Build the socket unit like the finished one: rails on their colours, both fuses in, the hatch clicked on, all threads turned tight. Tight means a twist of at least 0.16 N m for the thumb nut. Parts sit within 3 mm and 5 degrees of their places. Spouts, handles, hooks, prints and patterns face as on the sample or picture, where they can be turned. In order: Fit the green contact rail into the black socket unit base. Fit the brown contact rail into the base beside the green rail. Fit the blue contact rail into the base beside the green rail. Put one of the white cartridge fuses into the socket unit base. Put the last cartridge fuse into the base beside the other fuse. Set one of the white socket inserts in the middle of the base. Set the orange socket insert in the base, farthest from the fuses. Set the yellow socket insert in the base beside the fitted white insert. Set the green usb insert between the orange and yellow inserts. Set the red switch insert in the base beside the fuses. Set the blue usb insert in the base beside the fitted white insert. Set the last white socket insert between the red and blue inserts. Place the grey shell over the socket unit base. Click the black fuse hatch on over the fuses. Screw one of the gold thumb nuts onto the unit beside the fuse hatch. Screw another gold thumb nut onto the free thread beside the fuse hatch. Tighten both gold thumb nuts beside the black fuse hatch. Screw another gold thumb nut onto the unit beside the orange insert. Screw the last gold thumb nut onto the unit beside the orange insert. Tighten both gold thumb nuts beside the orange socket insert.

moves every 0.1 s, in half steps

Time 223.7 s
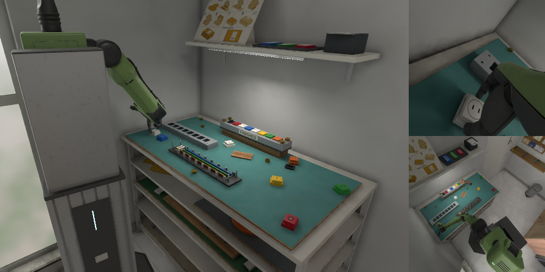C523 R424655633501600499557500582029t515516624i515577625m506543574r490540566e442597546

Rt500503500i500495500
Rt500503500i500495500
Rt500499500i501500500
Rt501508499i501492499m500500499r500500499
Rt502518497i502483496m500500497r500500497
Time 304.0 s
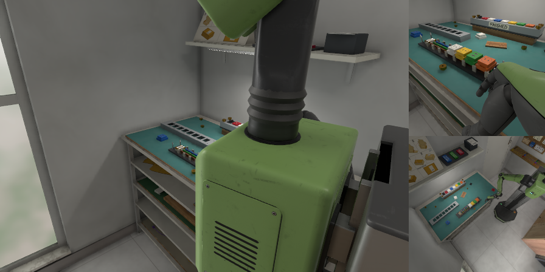C523 R511648464453585524543499590038t515511624i515583626m506544574r490540566e594595412

hold
hold
hold
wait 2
R500502500
hold
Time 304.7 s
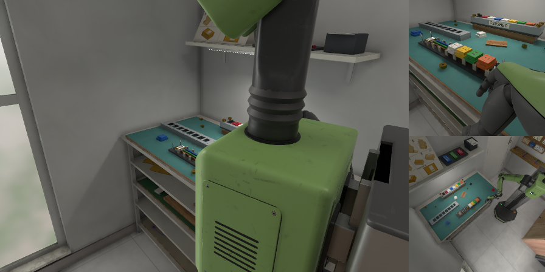C523 R511649464452585523543499591038t515511624i515583626m506544574r490540566e594596411

R500500500500500500500
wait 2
B497500498
B487500493
B473500486
B460501478
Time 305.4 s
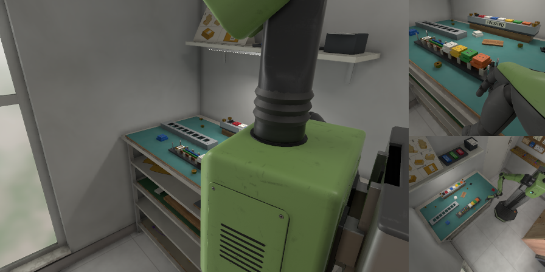C523 R517649461453585524544499590038t515511624i515583626m506544574r490540566e600596407

R509496494 B450501472
B443502470
B439502468
B440502469
B445502473
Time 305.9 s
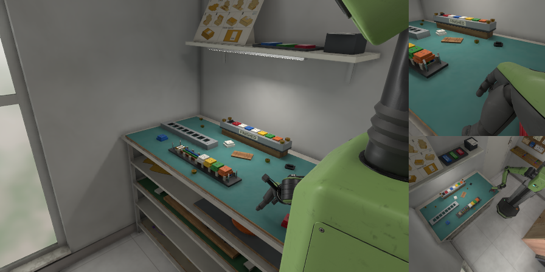C523 R554649444456585529553499585038t515511624i515583626m506544574r490540566e634596379

B452501476
R496500503 B463501482
R494500503 B476501488
B489500495
hold
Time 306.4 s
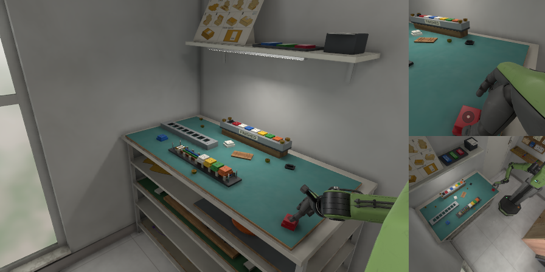C523 R580648429458585532559499581038t515511624i515583626m506544574r490540566e651596362

hold
hold
hold
hold
hold
